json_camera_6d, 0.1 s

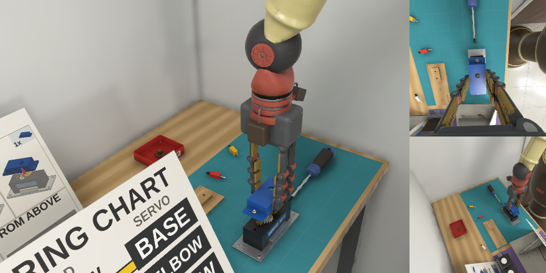R 117 98 760, 6 84 55, 78 30 -55, 41. Camera 613, -5 -83 -55
{"arm": {"position": [0.117, 0.098, 0.760], "rotation": [0.625, -0.459, 0.632, 0.779, 0.303, -0.550], "gripper": 0.041}}

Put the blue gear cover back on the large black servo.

{"arm": {"position": [0.117, 0.100, 0.762], "rotation": [0.625, -0.459, 0.632, 0.779, 0.303, -0.550], "gripper": 0.032}}
